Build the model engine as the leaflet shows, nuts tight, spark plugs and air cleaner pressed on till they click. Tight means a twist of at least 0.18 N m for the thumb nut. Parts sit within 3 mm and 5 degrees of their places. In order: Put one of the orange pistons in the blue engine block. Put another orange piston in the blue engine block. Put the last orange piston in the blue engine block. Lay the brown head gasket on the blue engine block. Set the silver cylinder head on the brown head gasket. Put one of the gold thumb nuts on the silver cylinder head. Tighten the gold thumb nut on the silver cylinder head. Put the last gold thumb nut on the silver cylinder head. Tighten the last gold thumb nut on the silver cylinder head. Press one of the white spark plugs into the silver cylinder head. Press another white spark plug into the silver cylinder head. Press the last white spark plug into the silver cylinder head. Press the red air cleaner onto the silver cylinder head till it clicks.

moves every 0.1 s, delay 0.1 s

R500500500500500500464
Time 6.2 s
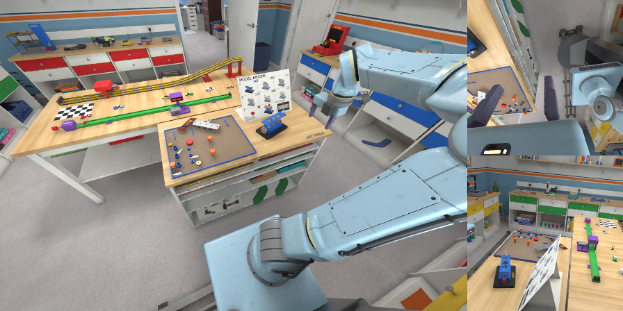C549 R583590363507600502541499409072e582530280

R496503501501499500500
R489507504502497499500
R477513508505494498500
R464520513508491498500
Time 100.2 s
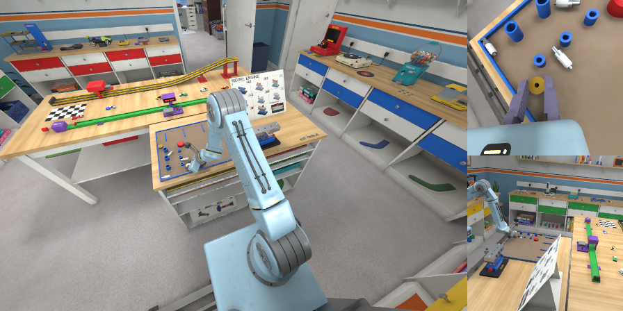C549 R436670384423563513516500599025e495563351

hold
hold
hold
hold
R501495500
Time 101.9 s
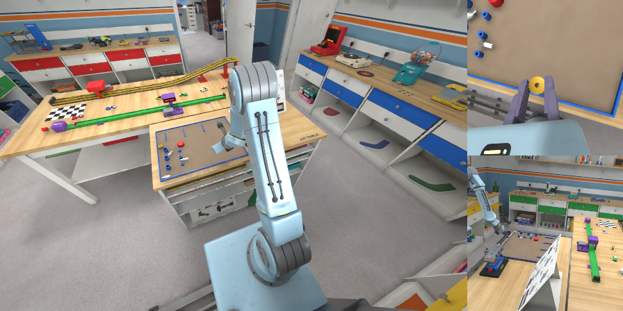C549 R483651401455576547573501568024e511541337

R556483520504524500500
R557482520506524501500
R556481519508523502500
R552482518508521503500e506498499
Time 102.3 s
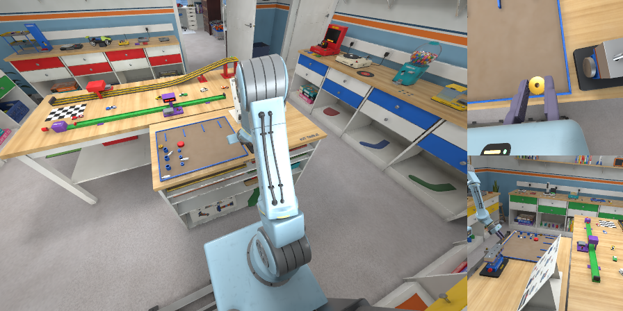C549 R507643409476573564593498537024e515538333

R546485516508518503500e507499501
R534489512506513502500
R521493508504508502500
R510496504502504501500
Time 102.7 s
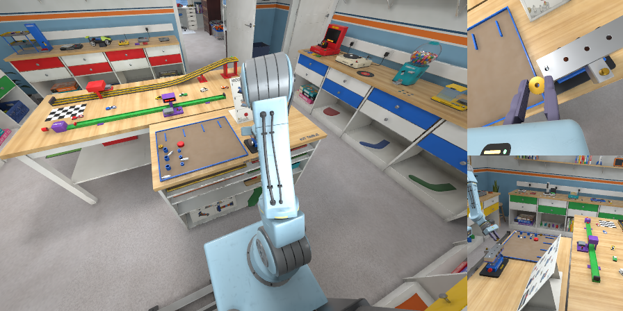C549 R527637416492564576599500511024e517537333

hold
hold
hold
R499501504
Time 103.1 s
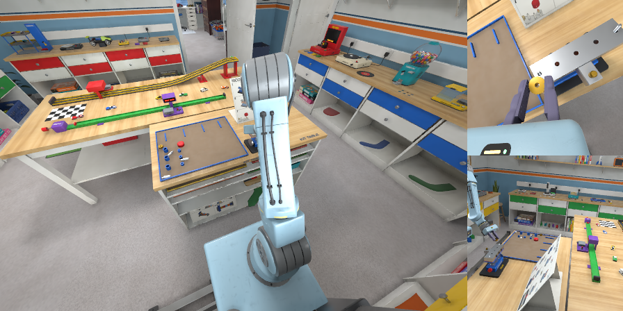C549 R530636417494563577600501507024e518537333

R498502508
R498504512
R499504514
R499505511
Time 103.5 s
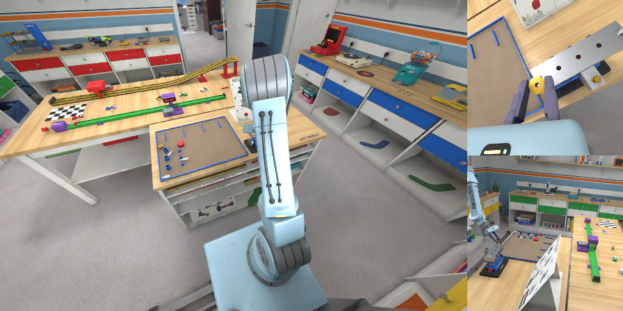C549 R529637420494563577600501507024e517539335

R499507506
R499506502
R500506501
R500505499
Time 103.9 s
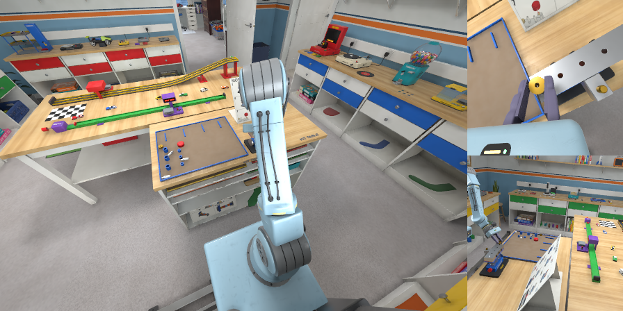C549 R529639424494563578600501508024e516542338

R500503499
hold
hold
R500500500
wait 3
R500500500500500500510
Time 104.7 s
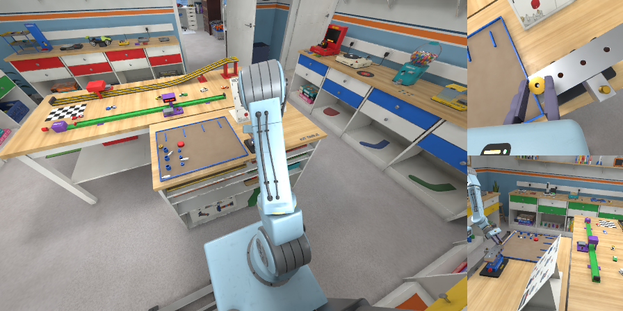C549 R529640424494563577600500508024e516542339

hold
hold
hold
hold
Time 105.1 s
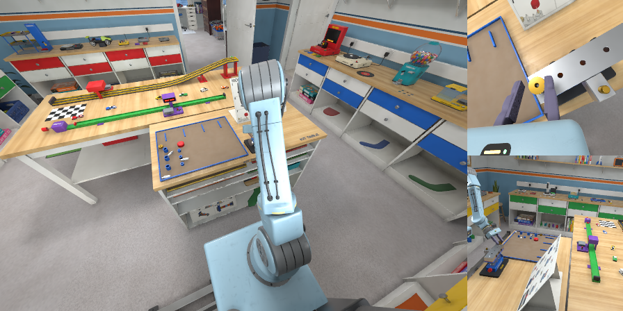C549 R529640424494563577600500507035e516542339

R501500500
hold
R501499499
hold
R500500500
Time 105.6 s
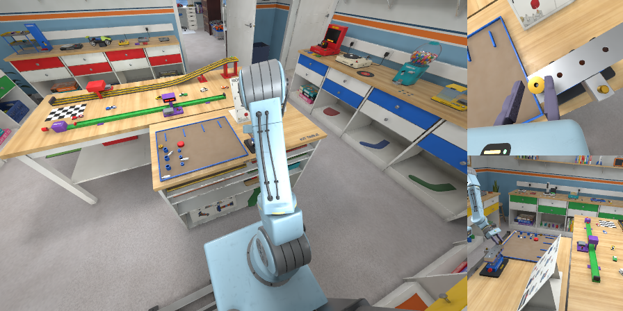C549 R529640424494563577600500508035e516542339

hold
hold
R500496500499501500500
R500491500497502501500
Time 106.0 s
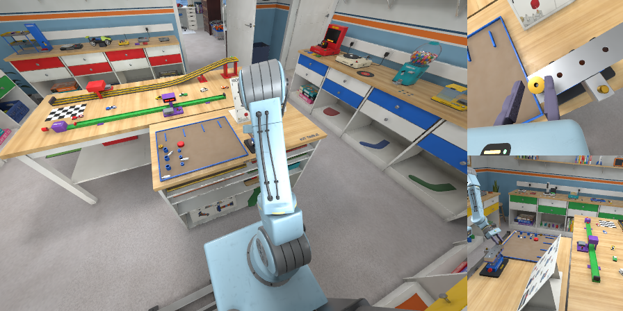C549 R529640424494563577600500507035e516542339

R500487499493504504500
R500485498488506507500
R501487498488507506500
R501492499490506504500
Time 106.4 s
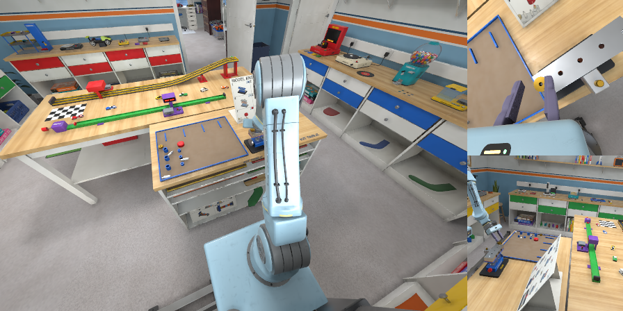C549 R529634423494572569600508500035e524538335

R499496500491506504500
R502496499491506504500
R500496498491506504500
R500497499488508505500
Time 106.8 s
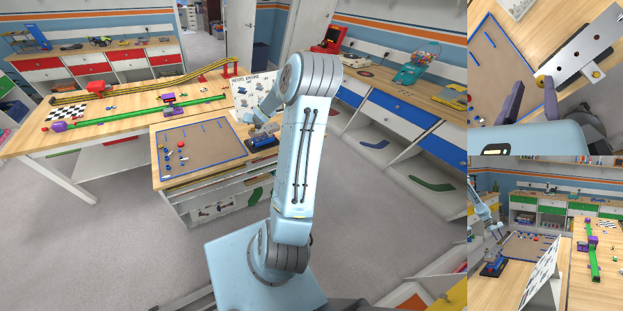C549 R530632423496581559599512489035e539536333

R499499498483512506500
R500501496479516507500
R498504495477518507500
R498507495476519505500
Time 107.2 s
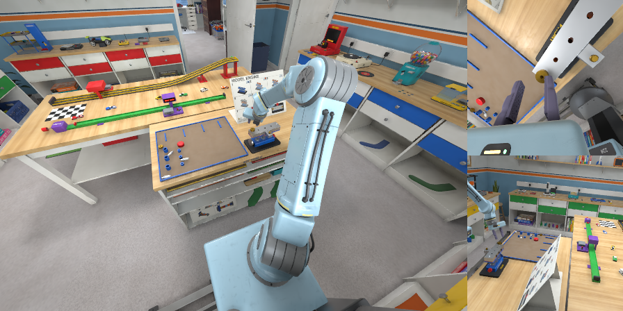C549 R529632422498593536593515466035e550540336

R499511496476519503500
R499512496480516501500
R500511497486512500500
R500507497491507500500
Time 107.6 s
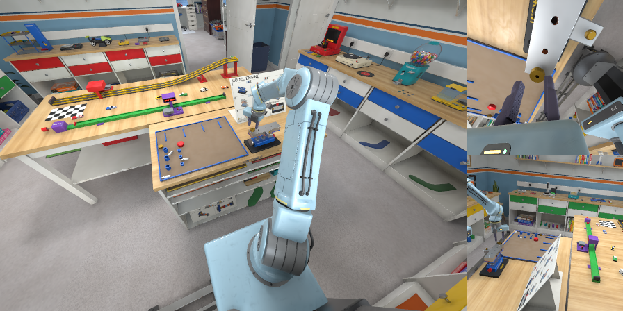C549 R529636420499600505580504440035e548548346

R500503499496503500500
R500501500
hold
hold
R500504500
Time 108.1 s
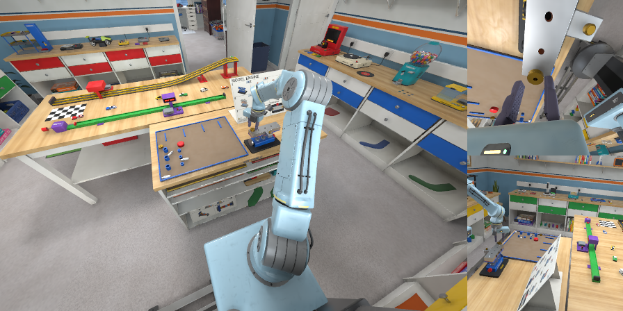C549 R529638420500600500578500437035e547551349

R499509500
R498511501
R497510502501500499484
R498507501
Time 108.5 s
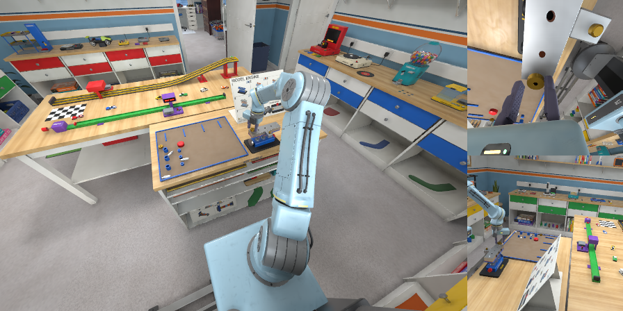C549 R528641420500600500578500437035e547552350

R499503500500500500500
hold
hold
hold
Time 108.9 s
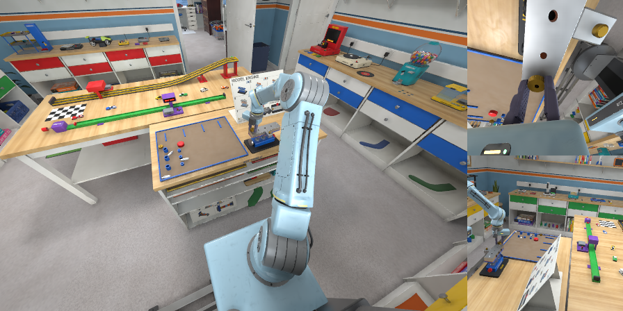C549 R528642420500600500577500437025e547553351

R500502500500504500490
R498502499500522500500
R496502498500542500500
R494502498500552500500
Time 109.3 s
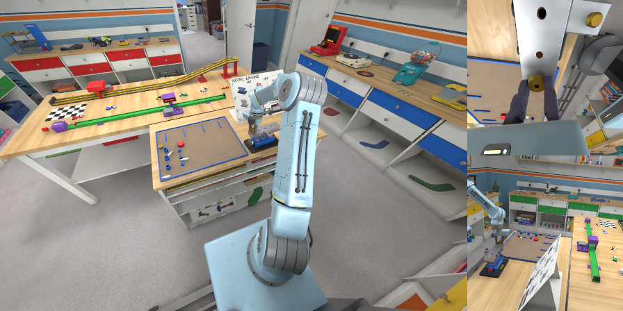C549 R527642420500600500561500421025e546552351

R494502499500555500500
R494502500500556500500
R494502501500556500500
R494502502500557500500
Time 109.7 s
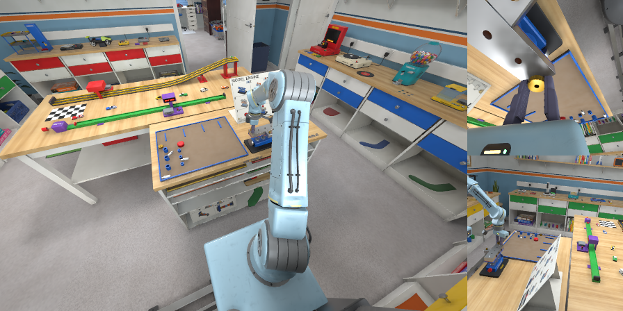C549 R525642419500600500483500401024e538551350

R494502503501556500500
R495502504501558500500
R496502505500559500500
R497502505500551500500
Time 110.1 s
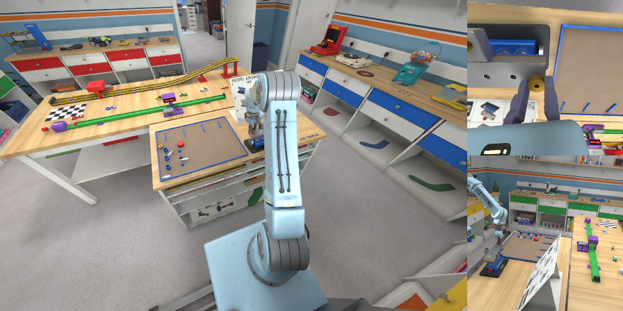C549 R523642421500600500415500448024e529551350

R499502503500535500500
R499502502500524500500
R499502502500520500500
R499502502500520500500
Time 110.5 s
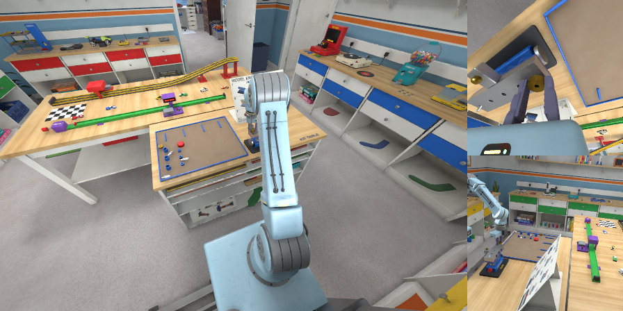C549 R523642422500600500400500495024e524552351

R500502502500520500500
R500502503500529500500
R501502504500544500500
R502502505500555500500
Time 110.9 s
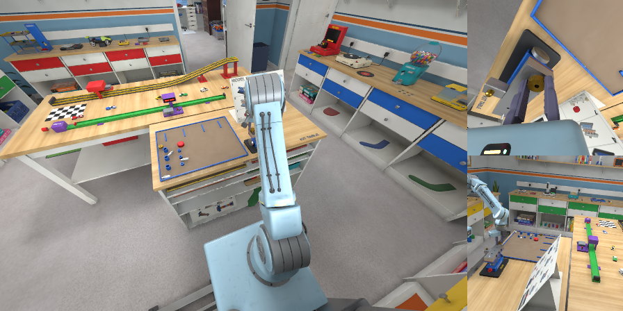C549 R523642423500600500406500535024e520553351

R503502504500558500500
R504502503500559499500
R505502502500559499500
R505502500500559500500
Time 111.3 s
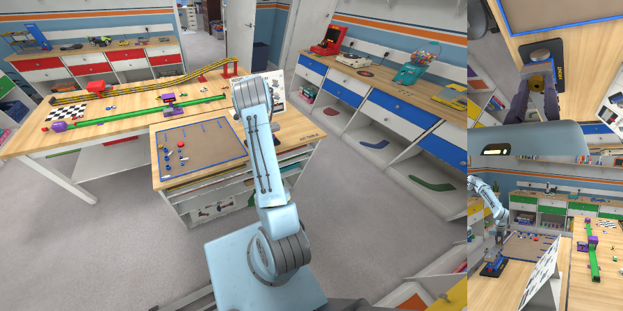C549 R525642425500600500466500594024e513557352

R505502499500559500500
R505502498500559500500e478512502
R504502497500560500500
R504502495500560500500
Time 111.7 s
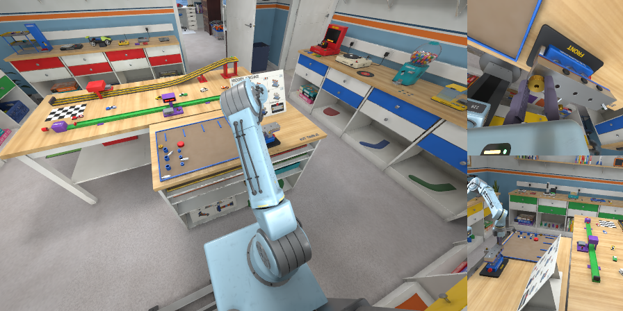C549 R527642425500600500551500586024e505561353

R503502494500560500500
R501502494500558499500
R500502493500559499500
R498502493500559499500
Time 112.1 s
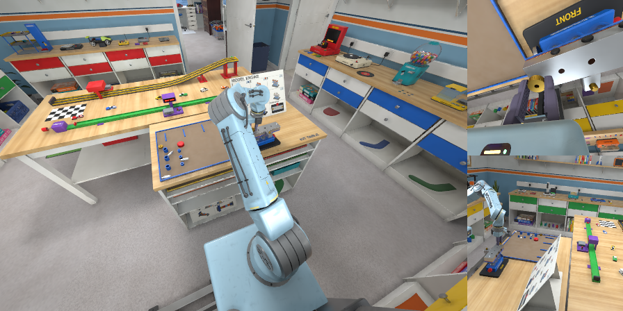C549 R529642423500600500599500515024e496566353

R497502493500559499500
R497502495500547499510
R498502497500523499508
R498502499500507500500
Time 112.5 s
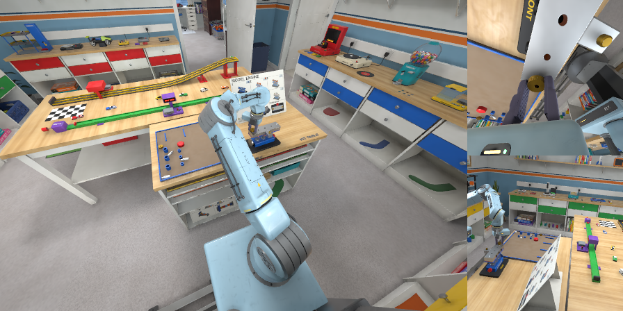C549 R529642421500600500585500447025e488573353

hold
R499501500500500500500
hold
hold
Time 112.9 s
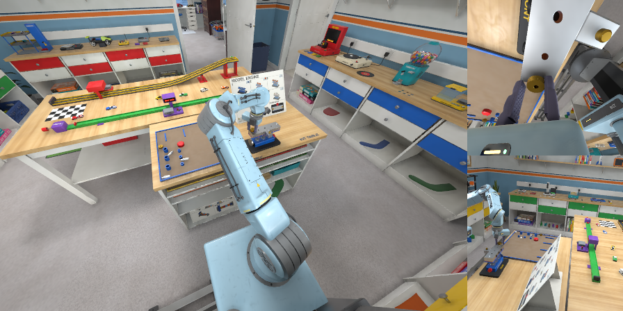C549 R528643420500600500581500442033e487574353

R499500501
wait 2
R502500503500476500500
R505500505500453500500
R504500507500445501500
R502499508500445501500
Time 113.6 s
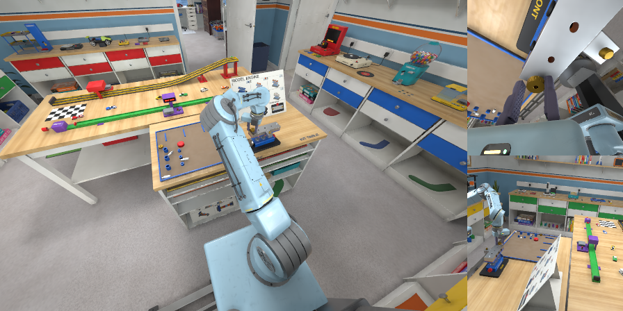C549 R529643421500600500596500473033e490570353

R499499508500446500500
R497500507500446500500
R496500506500445500500
R496499505500446500500
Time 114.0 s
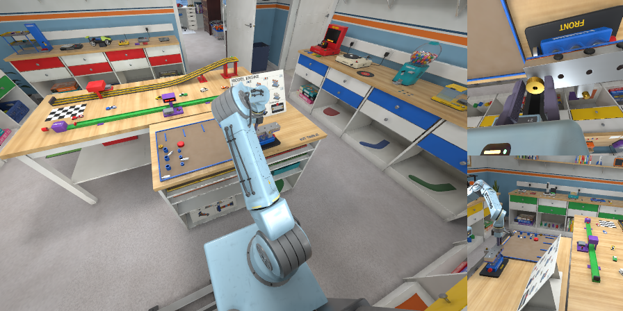C549 R529643424500600500585500553033e500564354

R494500504499446500500
R493500503499446500500
R493500501500446500500
R493500500500447500500
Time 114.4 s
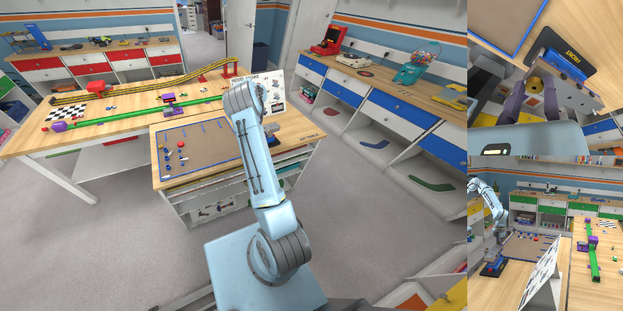C549 R526643426500600500518500598033e508560354

R493500498499446500500
R493500497499446500500
R495500495500446500500
R495500495500446500500
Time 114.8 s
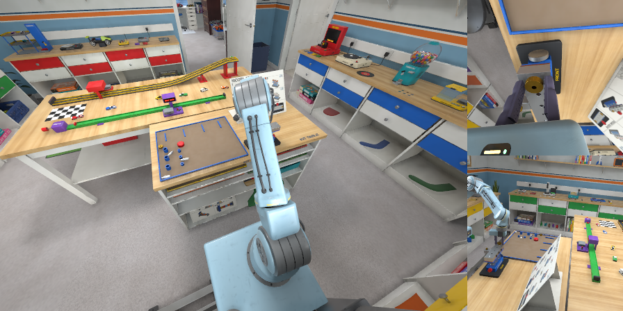C549 R523643426500600500440500580033e514557353

R496500494500445500500
R498500493499446500500
R500500493500447500500
R501500492500445500500
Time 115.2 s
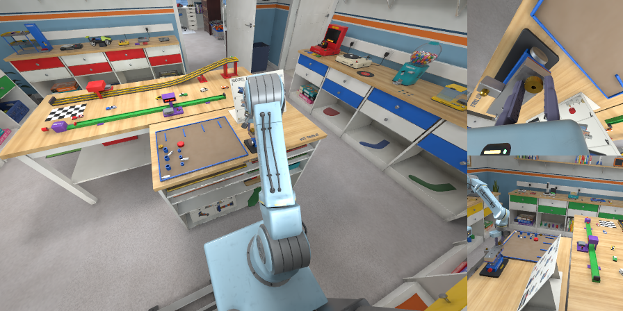C549 R522643423500600500401500511033e521553351

R502500493500445500500
R504500494499446500500
R505500495499446500500
R506500495500446500500
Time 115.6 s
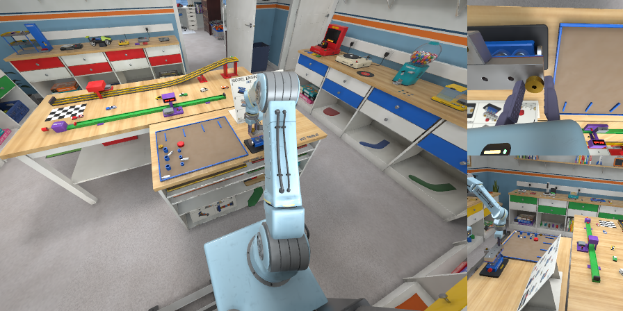C549 R523643420500600500425500434033e530551350

R507500496500446500500
R508500499500446500500
R507500501500446500500
R507500501499447501500
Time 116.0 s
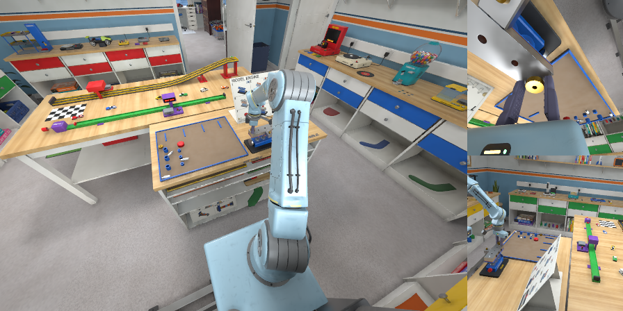C549 R526643419501600500499500400033e539550349

R506500503499446500500
R505500506500449500486
R502500505500468500500
hold
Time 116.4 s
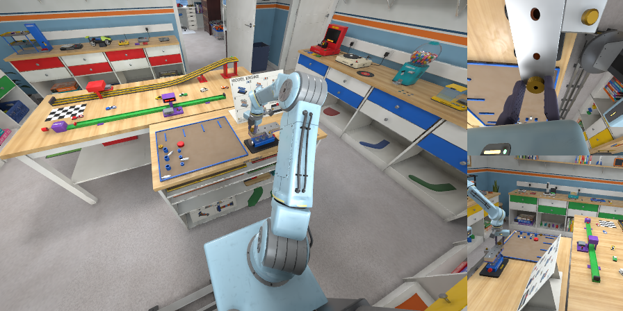C549 R528643420500600500570500429031e547553351

R499501500
hold
R500501500500500500492
hold
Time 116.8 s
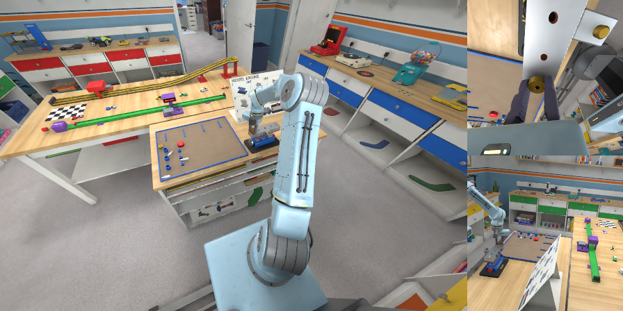C549 R528643421500600500577500436024e547553351

R500501499500503500500
R498501498500521500500
R497501497500541500500
R495501497500552500500
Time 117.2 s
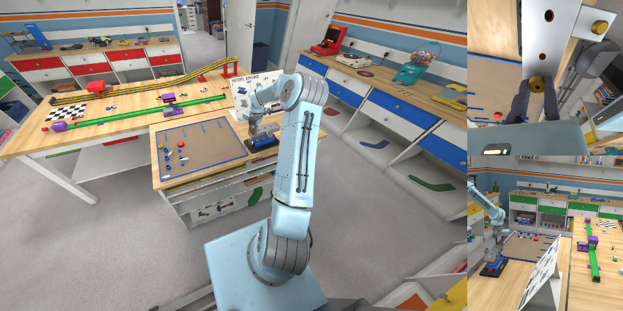C549 R528643420500600500568500427023e546553351

R495501498500555500504
R494501499500556500500
R494501500500556500500
R494501501500555500500
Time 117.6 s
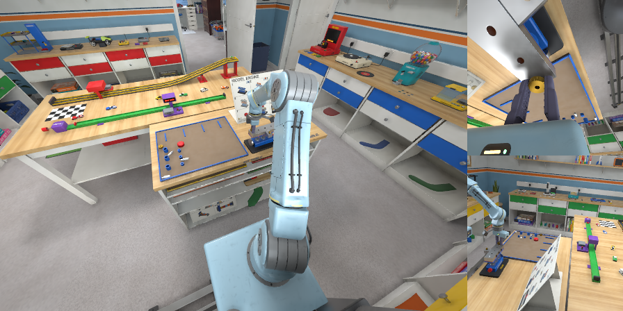C549 R526643419500600500494500400023e538551350

R494501502500555500500
R495501503500556500500
R496501504500557500500
R497501505500558500500
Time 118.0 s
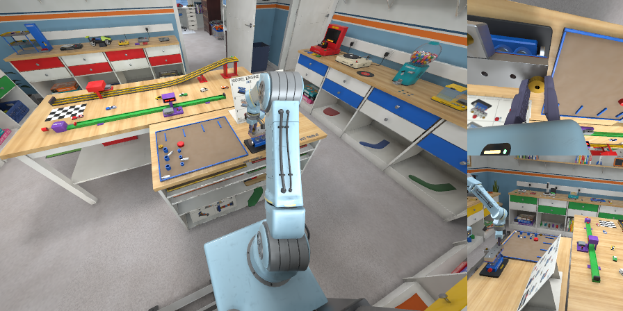C549 R524643420500600500428500431023e530551350

R498501506500559500500
R499501506500558499500
R500501506500558499500
R501501505500558500500
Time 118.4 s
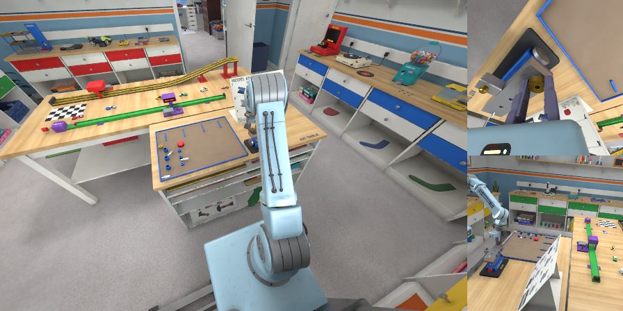C549 R523643423500600500403500522023e521553351

R502501505501558500500
R503501504500558499500e478510503
R504501503500558500500e478511503
R505501502500559500500
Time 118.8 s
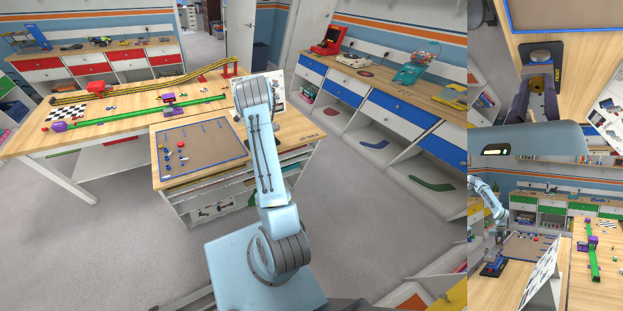C549 R524643425500600500445500584023e513557352

R505501500500558500500
R505501499500558500500
R505501498500559500500
R504501497500558499500
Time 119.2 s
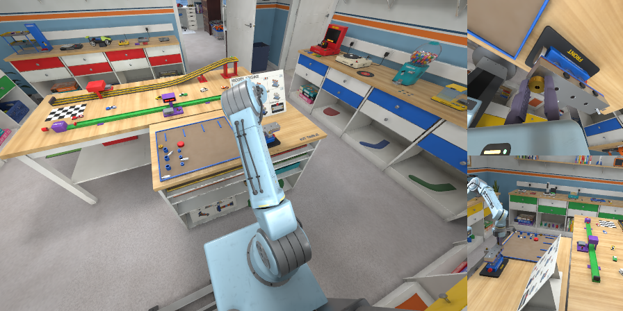C549 R527643425500600500541500591023e505561353

R503501496500558499500
R502501495501559500500
R501501494501559499500
R500501494500558499500
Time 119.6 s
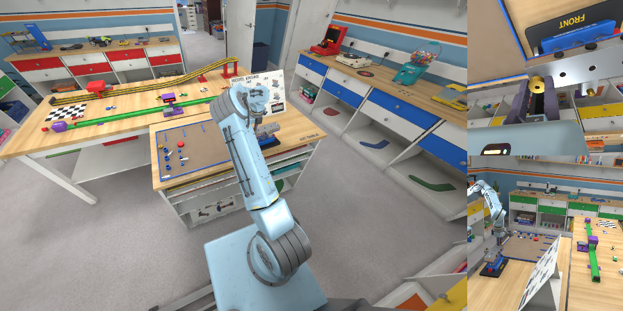C549 R528643423500600500597500525023e496566354

R499501494500558499500
R498501495500547499510
R498501497500525499500
R499501499500507499500
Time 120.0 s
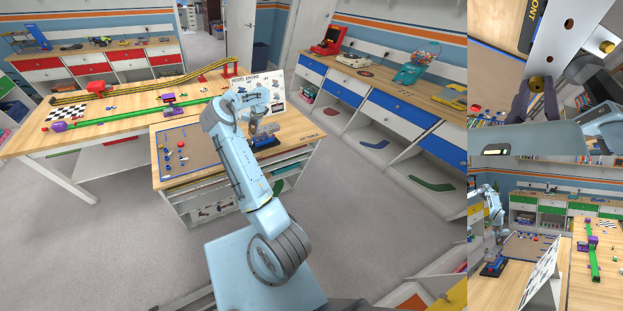C549 R528643421500600500585500447023e488573353

R499501500500501500500
hold
hold
hold
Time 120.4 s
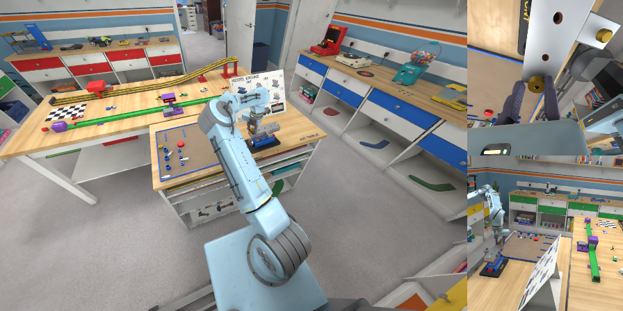C549 R528643421500600500580500441033e487574353

hold
R502501502500475500500
R505501504500452500500
R504500506500444500500
R502500507499444500500
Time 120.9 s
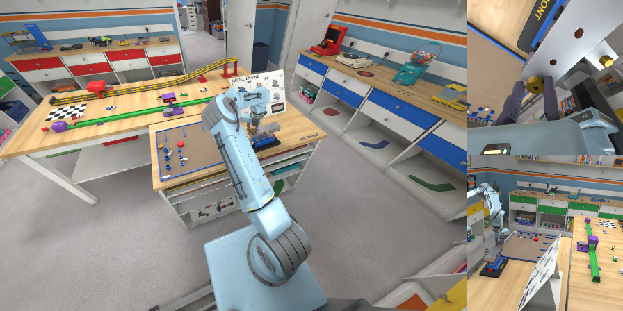C549 R529643422500600501598500481033e490571353

R499500507499444500500
R498500508500445501500
R496499506500446501500
R495499505500445500500
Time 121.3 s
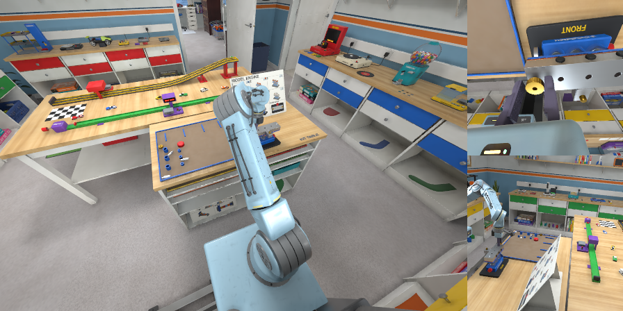C549 R529643425500600500580500560033e500564354

R494500504500446500500
R494500503500446500500
R493500502499446500500
R492499500499447500500
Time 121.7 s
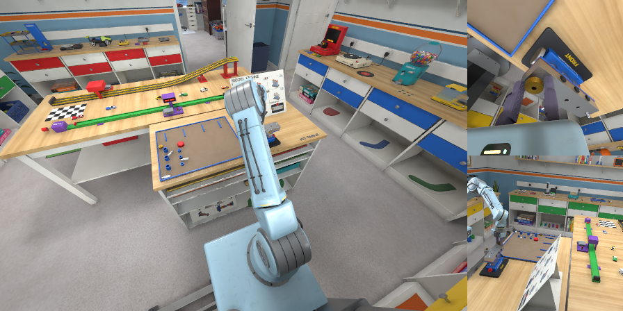C549 R526643426500600500508500600033e508560354

R493500498500446500500
R494500497500445500500
R495500496500446500500
R495501495500446500500
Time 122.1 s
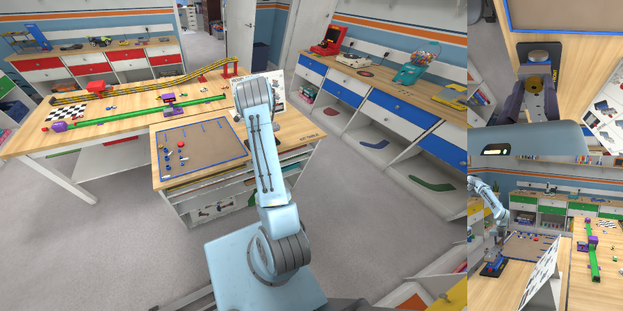C549 R523643426500600500433500574033e514557353

R496500493500445500500
R497500492499446500500
R500499493500446500500
R501500493500446500500
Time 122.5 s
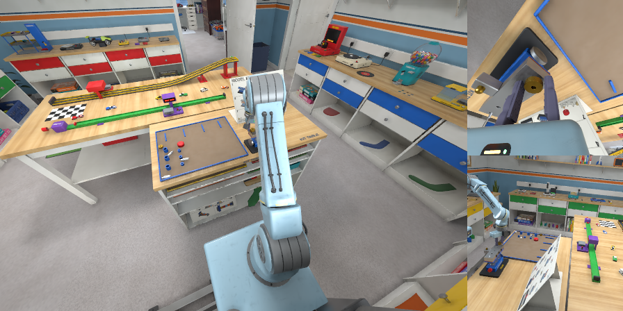C549 R522643423500600500401500511033e522553351

R502500493500446500500
R503500493500446500500
R506500495500446500500
R506501496500446500500
